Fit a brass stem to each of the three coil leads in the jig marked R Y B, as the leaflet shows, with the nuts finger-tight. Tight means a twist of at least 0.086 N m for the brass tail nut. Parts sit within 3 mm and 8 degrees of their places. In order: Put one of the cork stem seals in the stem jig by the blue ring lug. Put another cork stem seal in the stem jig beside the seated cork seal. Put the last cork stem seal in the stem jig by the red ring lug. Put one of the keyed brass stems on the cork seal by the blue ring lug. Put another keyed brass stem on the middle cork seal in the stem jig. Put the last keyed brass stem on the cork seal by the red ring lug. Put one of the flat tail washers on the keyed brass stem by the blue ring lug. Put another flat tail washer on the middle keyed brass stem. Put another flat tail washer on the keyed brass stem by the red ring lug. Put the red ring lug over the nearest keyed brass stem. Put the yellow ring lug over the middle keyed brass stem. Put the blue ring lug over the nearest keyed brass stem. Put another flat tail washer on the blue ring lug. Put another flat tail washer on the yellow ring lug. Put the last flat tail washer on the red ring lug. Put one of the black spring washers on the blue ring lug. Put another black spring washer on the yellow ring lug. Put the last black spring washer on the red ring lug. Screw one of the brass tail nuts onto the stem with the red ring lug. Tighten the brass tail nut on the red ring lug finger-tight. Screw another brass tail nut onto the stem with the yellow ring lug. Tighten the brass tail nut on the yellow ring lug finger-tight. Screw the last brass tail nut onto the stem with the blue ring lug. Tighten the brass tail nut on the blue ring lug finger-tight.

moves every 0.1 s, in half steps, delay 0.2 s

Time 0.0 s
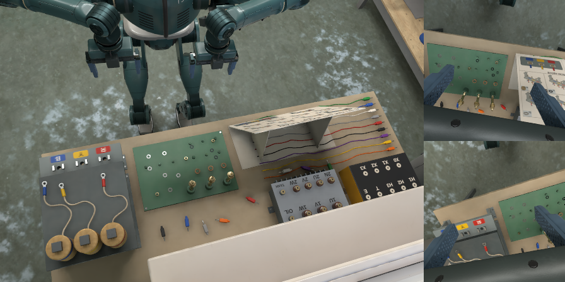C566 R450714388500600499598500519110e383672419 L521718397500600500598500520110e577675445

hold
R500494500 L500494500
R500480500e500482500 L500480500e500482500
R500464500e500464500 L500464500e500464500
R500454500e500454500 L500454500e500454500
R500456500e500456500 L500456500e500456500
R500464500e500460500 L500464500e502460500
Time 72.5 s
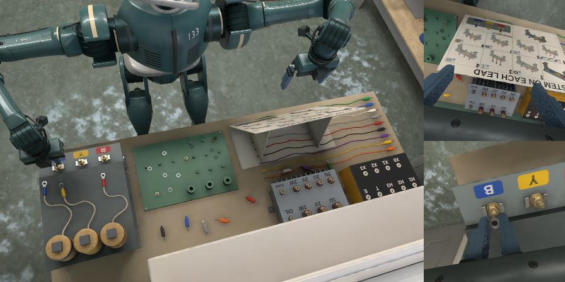C566 R399768333501600500596499528015e356711394 L588707386500600500596500527110e614685448

R502502500
hold
hold
hold
R498502500
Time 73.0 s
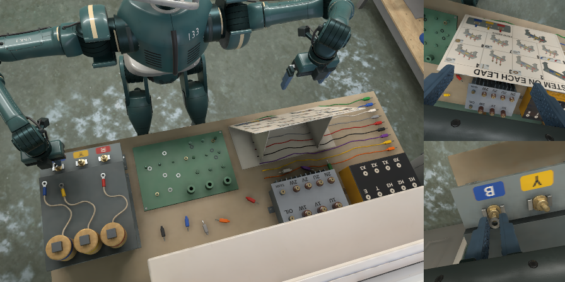C566 R399770333500600500596500528015e356711394 L588707386500600500596500527110e614685448

R498504502
R498506502
R500508502
R500512500
R500514500
R500516500
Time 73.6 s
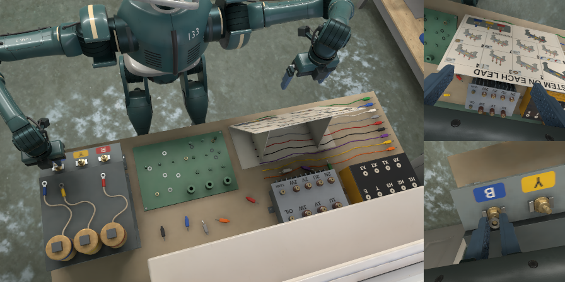C566 R399772334500600500596500528015e355711394 L588707386500600500596500527110e614685448

R500516500
R500510500
R500504500
R500502500
hold
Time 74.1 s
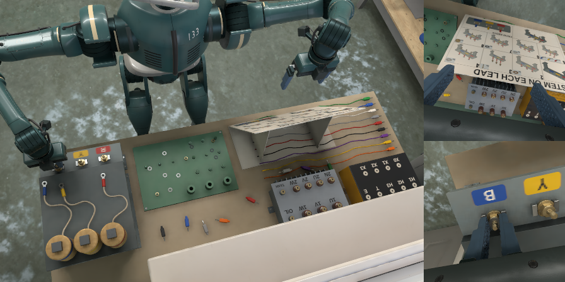C566 R399775334500600500596500528015e356711394 L588707386500600500596500527110e614685448

hold
R500502500500500500511
hold
hold
hold
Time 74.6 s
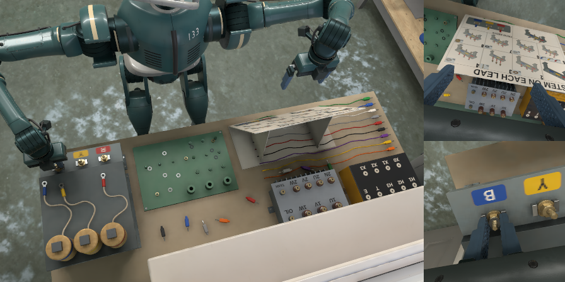C566 R399775334500600500596500528021e356711394 L588707386500600500596500527110e614685448

R500490500
R500472500
R510460501500502500500
R526456501
R550460501500502500500
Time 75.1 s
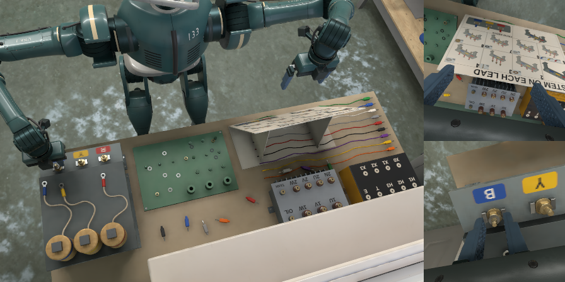C566 R399772334500600500596500528026e355711394 L588707386500600500596500527110e614685448

R577470502500504500500
R597484504500506500500
R603494505502506502500e536476424
R605504505502506500500e546472417
R607508503500506500500
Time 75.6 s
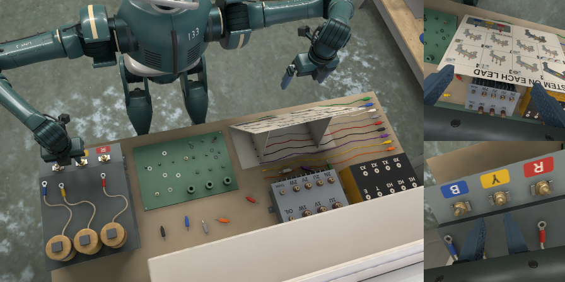C566 R420764335500600500597500524026e361707380 L588707386500600500596500527110e614685448

R605514505500506498500
R605518505500506498500
R605522505500506498500
R603528503500506500500e579494428
R601534504500506500500e588498433
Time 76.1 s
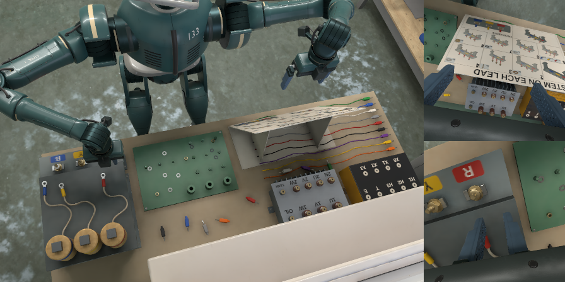C566 R446767336500600500598500519026e374703362 L588707386500600500596500527110e614685448

R599538504500506498500e587504443
R595544504500506498500
R593550502500506498500
R585560503500506498500
R575572502
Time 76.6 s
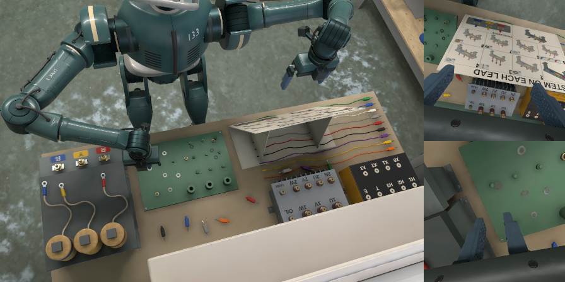C566 R472777336500600500599500513026e398704345 L588707386500600500596500527110e614685448

R555574502500502500500
R532570501500502500500
R514558501
R504542500
R500524498
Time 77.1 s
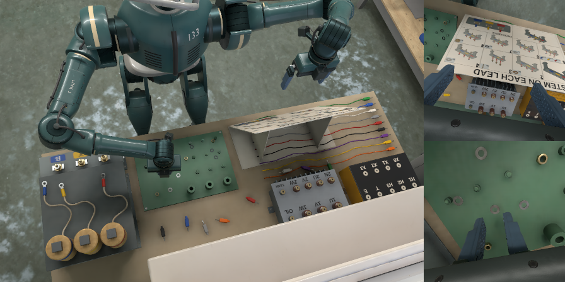C566 R487795337499600501600501510026e417714339 L588707386500600500596500527110e614685448

hold
hold
hold
R500508502
R498516504
R498520504
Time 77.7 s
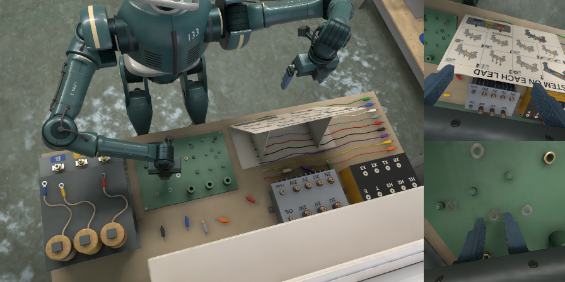C566 R487800337500600500599500510026e418718339 L588707386500600500596500527110e614685448

R498516500
R500510500
R500506500
hold
R500502500500500500486
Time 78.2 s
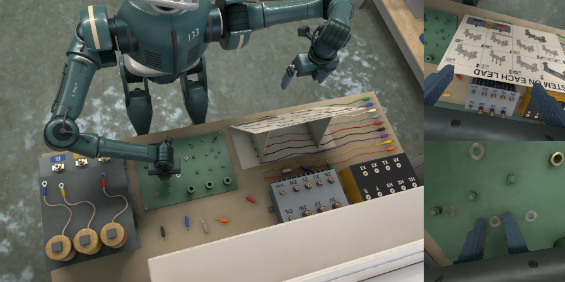C566 R487804338500600500599500510026e418720339 L588707386500600500596500527110e614685448

hold
hold
hold
R500498500
R498484500500500498495
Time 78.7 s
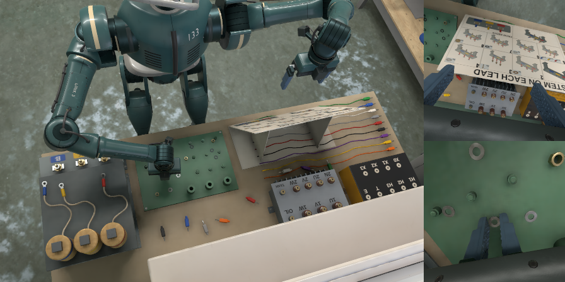C566 R487804338500600500599500510016e418720339 L588707386500600500596500527110e614685448

R496462498
R482438500
R466422500500500502500
R446418500e441448512
R432422501e424450524
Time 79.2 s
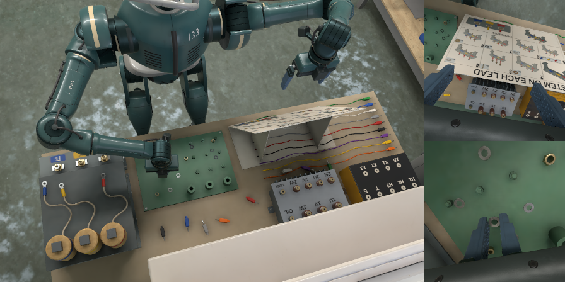C566 R484794338501600500599499510016e415716340 L588707386500600500596500527110e614685448

R420432502e415458533
R410440501
R403446500
R400454500
R400460500
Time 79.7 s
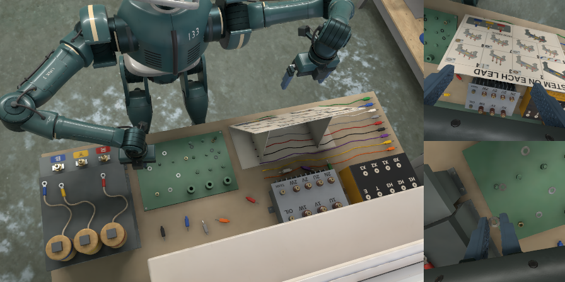C566 R464775338500600500600500510016e394704347 L588707386500600500596500527110e614685448

R398466501
R396470501
R396476501
R398486501
R405496500
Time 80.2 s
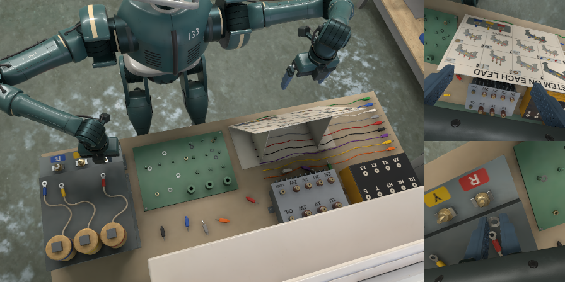C566 R437765338501600500600499510016e370704366 L588707386500600500596500527110e614685448

R428510499
R450520499
R474526499
R490526501
R500518500
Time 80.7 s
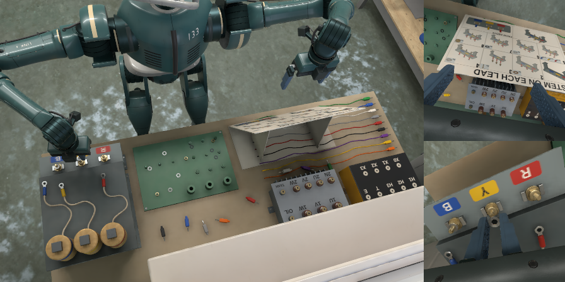C566 R417767338500600500600500510016e359708384 L588707386500600500596500527110e614685448

hold
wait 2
R500502500
R500504498
R500506500
R502508500
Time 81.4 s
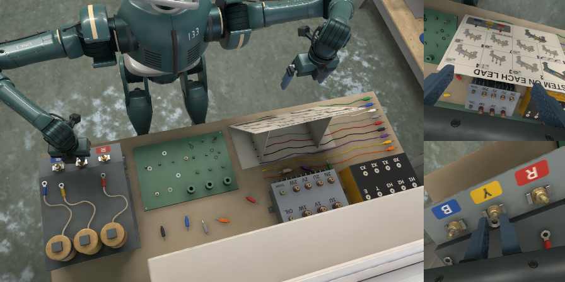C566 R417770338500600500600500510016e359709385 L588707386500600500596500527110e614685448

R502512500
R500514500
R500516500
R500516500
R500510500
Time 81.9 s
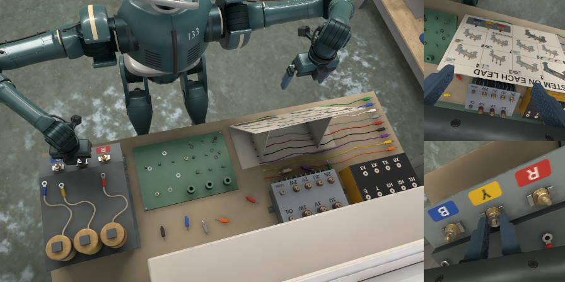C566 R417773338500600500600500510016e359709384 L588707386500600500596500527110e614685448

R500504500
hold
hold
R500500500500500500510
hold
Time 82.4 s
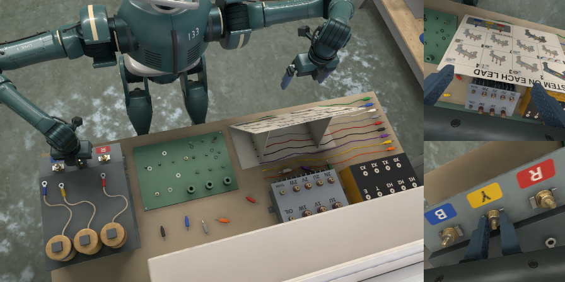C566 R417775338500600500600500510016e359709384 L588707386500600500596500527110e614685448

hold
hold
R500498500
R500482500
R502462500
R515452505
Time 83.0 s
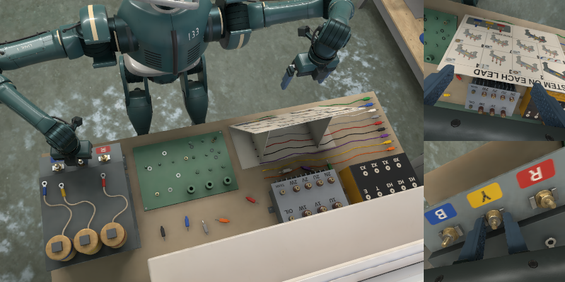C566 R417774338500600501600500510026e359709384 L588707386500600500596500527110e614685448

R531452509
R558466518e518480464
R581488526500500500500e532474442
R596508530
R600522532
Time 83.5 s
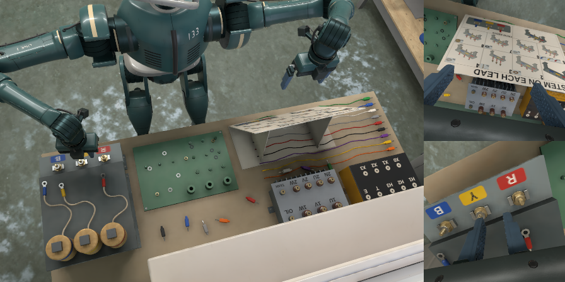C566 R426764341500600500600500510026e361707380 L588707386500600500596500527110e614685448

R600532532
R600540532
R598546532e588498419
R596550530e593510426
R593552529e602522435
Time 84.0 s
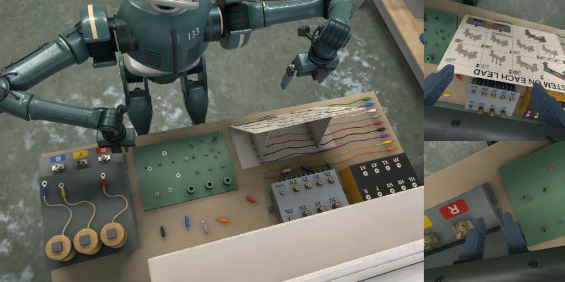C566 R453772349500600500600500510026e377703359 L588707386500600500596500527110e614685448

R589558527e601530443
R585562525
R579566524
R564568520
R546560513
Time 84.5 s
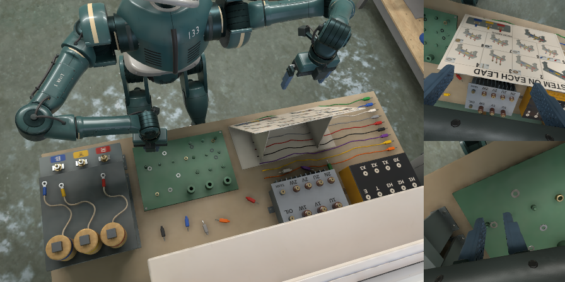C566 R477787357499600500600501510026e404709342 L588707386500600500596500527110e614684448

R523548508
R508532503
R502516498
hold
hold
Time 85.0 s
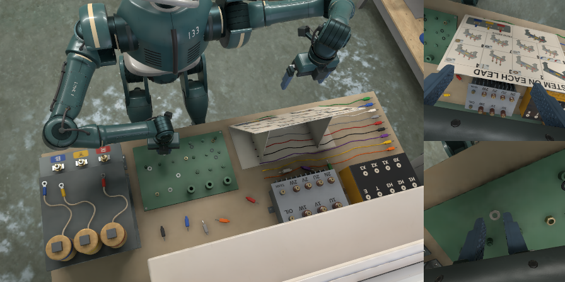C566 R485799359500600500600500510026e418719339 L588707386500600500596500527110e614684448

R500500500
R500502500
R500510502
R500518502
R502518500
R502514500
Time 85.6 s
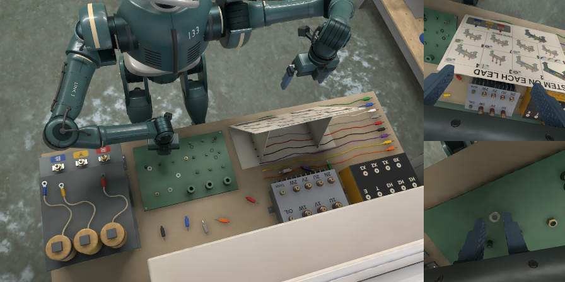C566 R485801359500600500599500510026e418720340 L588707386500600500596500527110e614684448

R500510500
R500506500
hold
R500502500500500500487
hold
hold
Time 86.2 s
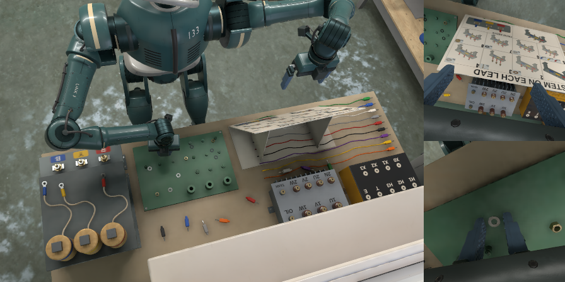C566 R485804359500600500600500510026e419722340 L588707386500600500596500527110e614684448

hold
R500502500500500500496
hold
R500500500
R498486500
R494466499
R479446492
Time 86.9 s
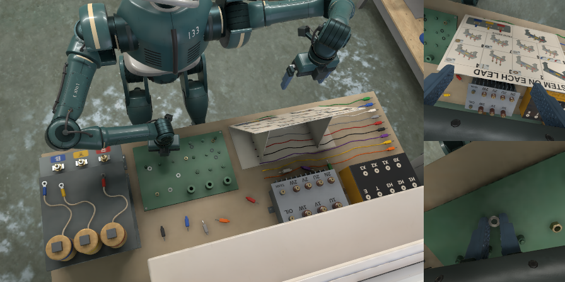C566 R485804359500600500600500510015e418721340 L588707386500600500596500527110e614684448

R462432486
R446428481
R433428479
R425434476
R423438474
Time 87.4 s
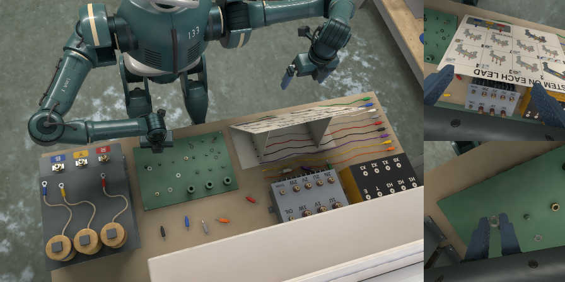C566 R478790357500600499600500510015e408713341 L588707386500600500596500527110e614684448

R419442472
R417446472
R415450471e416478567
R415456471e423484570
R421466472
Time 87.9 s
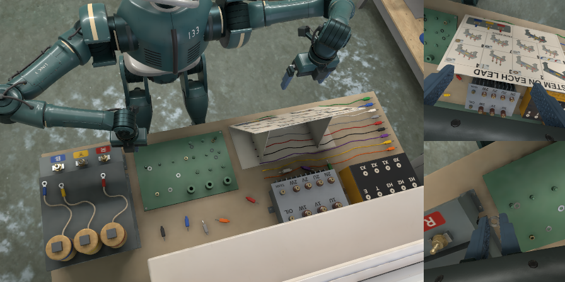C566 R457773350501600500600499510015e383704354 L588707386500600500596500527110e614684448

R431478475
R448498481
R465514488
R481522494
R494524499
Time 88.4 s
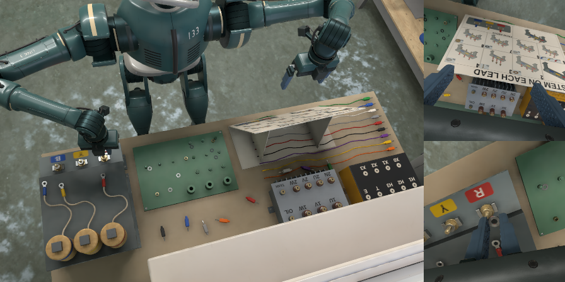C566 R438766344501600500600499510015e368703370 L588707386500600500596500527110e614685448

R500516500
hold
hold
R500502500
R502504500
R502506500
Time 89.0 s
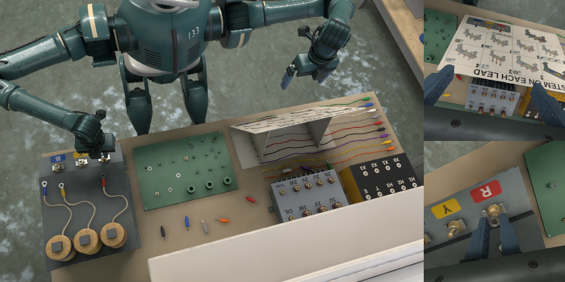C566 R435770343500600500600500510015e367705371 L588707386500600500596500527110e614685448

R500508500
R500512500
R500514500
R500516500
R500516500
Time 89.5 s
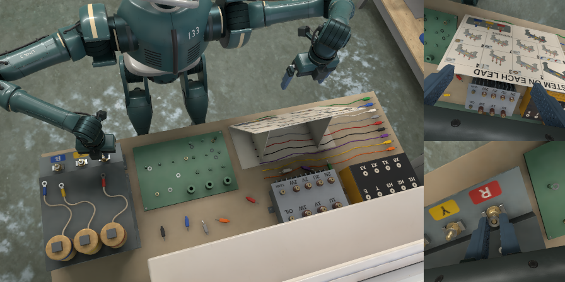C566 R435772343500600500600500510015e367706370 L588707386500600500596500527110e614685448

R500510500
R500504500
hold
hold
R500500500500500500511
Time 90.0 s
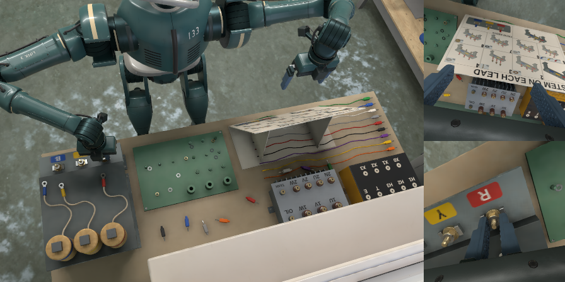C566 R435775343500600500600500510015e367706370 L588707386500600500596500527110e614685448

hold
hold
hold
R500498500
R500482500
R500462496
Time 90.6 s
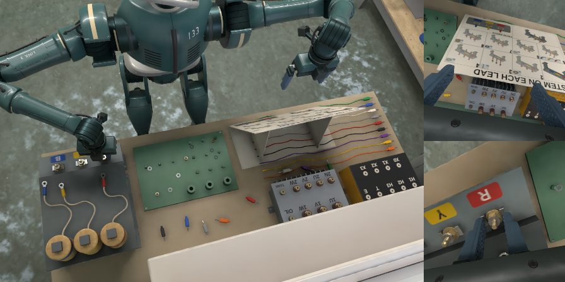C566 R435775343500600500600500510026e367706370 L588707386500600500596500527110e614685448

R502450482500498500500
R504452463500494500496
R510468437500490500500e523478471
R513488414500488500500
R513510416500490500500
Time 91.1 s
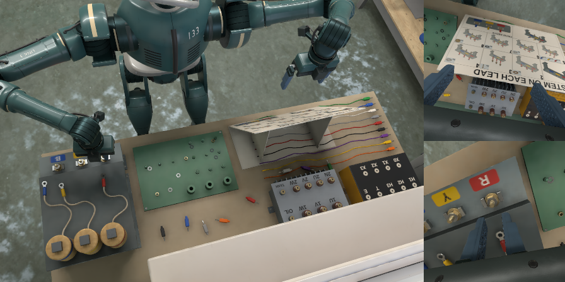C566 R436765337500600500599500513022e368704369 L588707386500600500596500527110e614685448

R509526433500492500500
R506530459500494500500
R502528484
R500518496
hold
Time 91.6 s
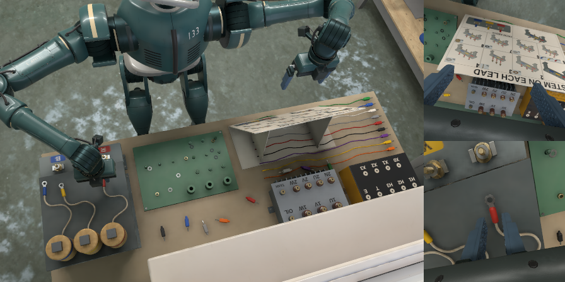C566 R439769320500600501598500520022e376702360 L588707386500600500596500527110e614685448

hold
hold
R500508498
R500518498
R500522500
R500520500
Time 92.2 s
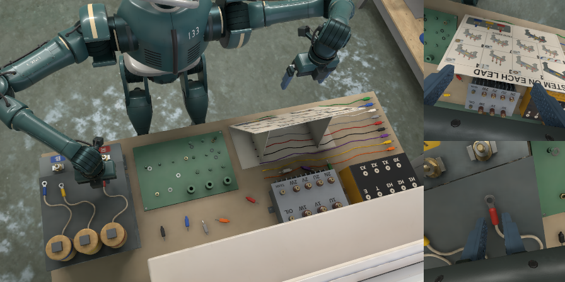C566 R438771320500600500598500520022e376703360 L588707386500600500596500527110e614685448

R500514500
R500510500
hold
hold
R500500500500500500484
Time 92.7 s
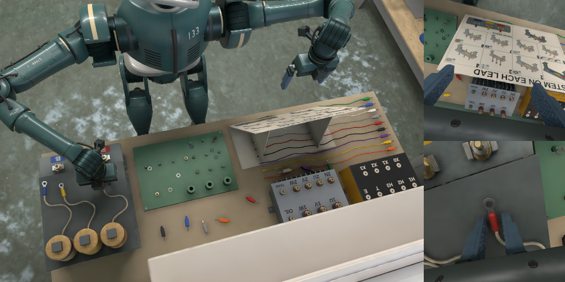C566 R438775320500600500598500520022e377705359 L588707386500600500596500527110e614685448

hold
hold
hold
R500498500
R500486500
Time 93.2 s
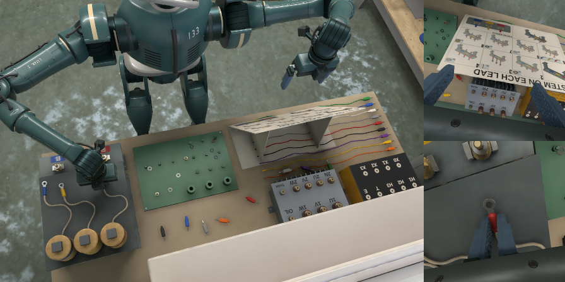C566 R438775320500600500598500520009e377705359 L588707386500600500596500527110e614685448

R500472504500498500500
R498462518
R498460534500496500500
R495470553500494500500
R494482561500492500500
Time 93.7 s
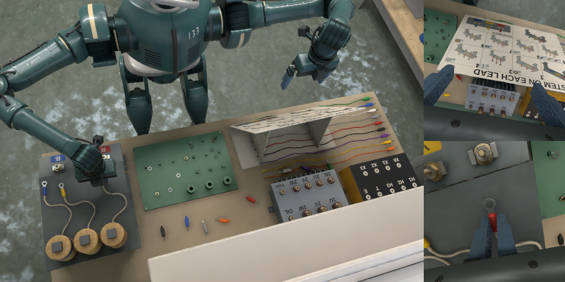C566 R438769323500600500598500521009e376704360 L588707386500600500596500527110e614685448

R496500555500494500500
R498514542500494500500e488498515
R498522524
R499520508
R498514504502500500500
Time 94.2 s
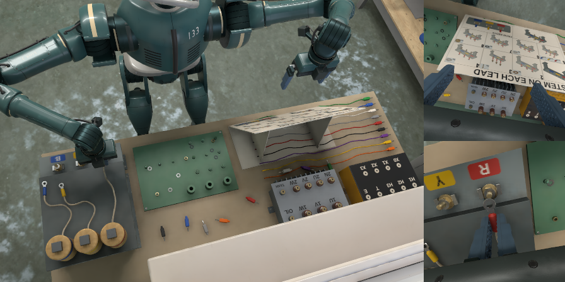C566 R437768336500600499596500527009e370703366 L588707386500600500596500527110e614684448

hold
hold
R500502502
R500506502
R500508502
R500508502
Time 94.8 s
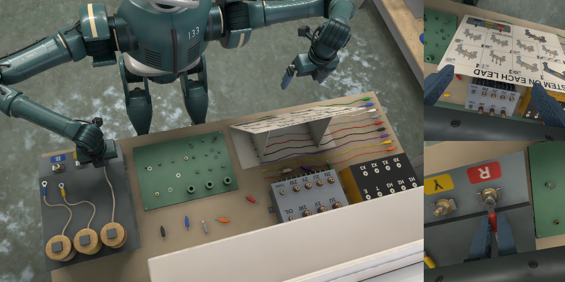C566 R437771336500600500596500527009e370704367 L588707386500600500596500527110e614684448

R500510500
R500514500
R500514500
R500512502
R500508502
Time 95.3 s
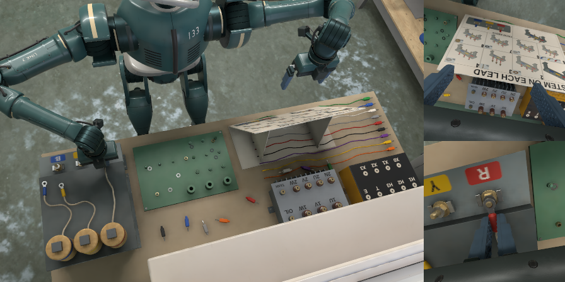C566 R437773336500600500596500527009e370705366 L588707386500600500596500527110e614684448

hold
R498502500
hold
hold
hold
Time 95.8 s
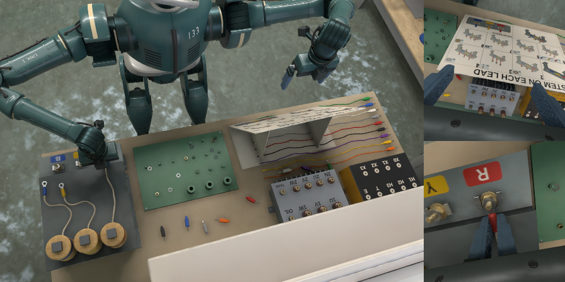C566 R437775336500600500596500527009e370705366 L588707386500600500596500527110e614684448

R500500502500500500511
hold
hold
hold
R500492498
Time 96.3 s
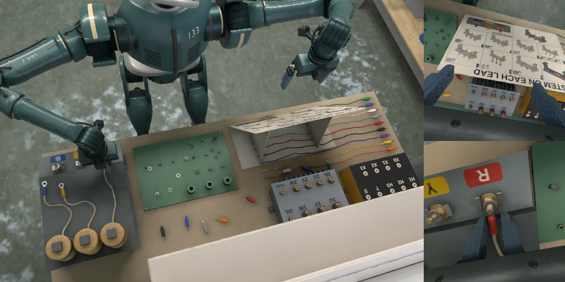C566 R437775336500600500596500527020e370705366 L588707386500600500596500527110e614684448

R500476498
R493464493
R480458482500498500500
R462458468500496500500
R447464453500494500500
R436474442500492500500
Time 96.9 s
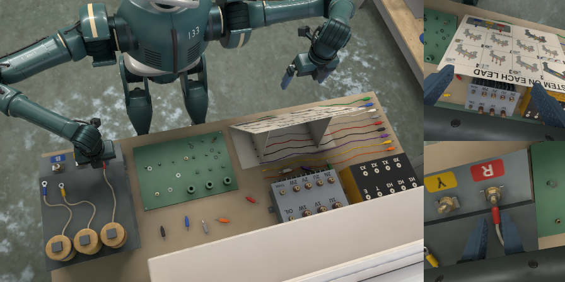C566 R434768334500600500596500528020e368704369 L588707386500600500596500527110e614684448

R429486437500490500500
R429496437500490500500
R431506439500492500500
R442518448498494502500
R456528460498494502500
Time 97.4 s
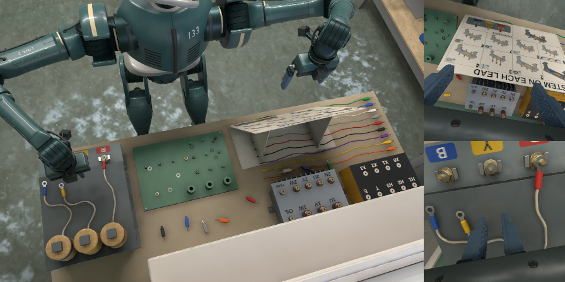C566 R419763320501600500594499535020e365704373 L588707386500600500596500527110e614684448

R473530475e504498496
R487528489
R498518496
hold
R500502500
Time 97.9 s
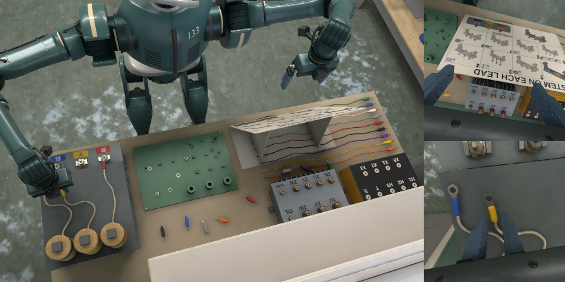C566 R408769311500600500592500539020e366705372 L588707386500600500596500527110e614684448

hold
hold
R498510500
R498520500
R498522500500498500500
R500520500
